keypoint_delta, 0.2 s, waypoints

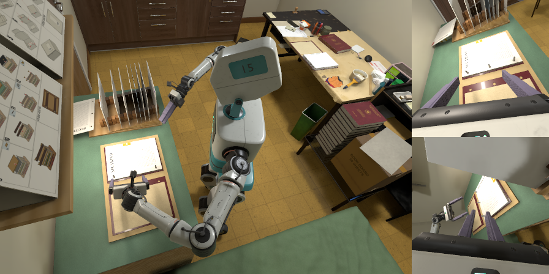R -125 979 810, -47 46 -75, 25 89 39, 30. L -252 1030 468, -29 71 64, 95 16 26, 128. Base. Camera 1151, 9 80 59, 99 -12 0

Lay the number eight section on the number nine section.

R500437498511550519515527524 L500500500500499500500500500 B500500500
